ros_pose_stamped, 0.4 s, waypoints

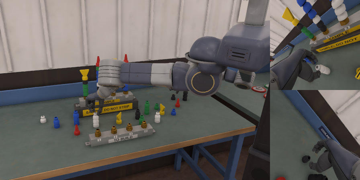R 568 -412 918, 5 -12 -99, 96 -25 8, 38, tips 15 20 124, 24 73 125, 7 74 125, -10 40 66, -21 39 60. L 677 171 941, 9 10 -99, -100 1 -9, 30, tips 15 -24 124, 23 -69 125, 6 -69 125, -10 -40 66, -21 -39 60. Base. Camera -221 866 1555, 61 -68 -40, -74 -67 2
right_pose: {position: {x: 0.5678, y: -0.4122, z: 0.9183}, orientation: {x: 0.791, y: 0.608, z: -0.017, w: 0.066}}
right_gripper: {position: 0.0380}
right_thumb: {thumb_x: 0.0145, thumb_y: 0.0201, thumb_z: 0.1243}
right_index: {index_x: 0.0241, index_y: 0.0727, index_z: 0.1254}
right_middle: {middle_x: 0.0068, middle_y: 0.0735, middle_z: 0.1253}
right_ring: {ring_x: -0.0096, ring_y: 0.0402, ring_z: 0.0665}
right_little: {little_x: -0.0209, little_y: 0.0388, little_z: 0.0599}
left_pose: {position: {x: 0.6772, y: 0.1709, z: 0.9412}, orientation: {x: -0.705, y: 0.706, z: 0.004, w: 0.067}}
left_gripper: {position: 0.0298}
left_thumb: {thumb_x: 0.0153, thumb_y: -0.0240, thumb_z: 0.1240}
left_index: {index_x: 0.0234, index_y: -0.0689, index_z: 0.1252}
left_middle: {middle_x: 0.0063, middle_y: -0.0688, middle_z: 0.1249}
left_ring: {ring_x: -0.0098, ring_y: -0.0401, ring_z: 0.0661}
left_little: {little_x: -0.0215, little_y: -0.0386, little_z: 0.0596}
base: {forward: 0.0000, left: 0.0000, turn_left: 0.000}

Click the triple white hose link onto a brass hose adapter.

right_pose: {position: {x: 0.5678, y: -0.4123, z: 0.9183}, orientation: {x: 0.791, y: 0.608, z: -0.017, w: 0.066}}
right_gripper: {position: 0.0379}
right_thumb: {thumb_x: 0.0143, thumb_y: 0.0202, thumb_z: 0.1242}
right_index: {index_x: 0.0242, index_y: 0.0726, index_z: 0.1254}
right_middle: {middle_x: 0.0068, middle_y: 0.0731, middle_z: 0.1253}
right_ring: {ring_x: -0.0096, ring_y: 0.0403, ring_z: 0.0664}
right_little: {little_x: -0.0206, little_y: 0.0387, little_z: 0.0600}
left_pose: {position: {x: 0.6775, y: 0.1712, z: 0.9283}, orientation: {x: -0.705, y: 0.706, z: 0.003, w: 0.068}}
left_gripper: {position: 0.0193}
left_thumb: {thumb_x: 0.0153, thumb_y: -0.0280, thumb_z: 0.1240}
left_index: {index_x: 0.0234, index_y: -0.0622, index_z: 0.1252}
left_middle: {middle_x: 0.0064, middle_y: -0.0620, middle_z: 0.1249}
left_ring: {ring_x: -0.0099, ring_y: -0.0401, ring_z: 0.0655}
left_little: {little_x: -0.0213, little_y: -0.0386, little_z: 0.0597}
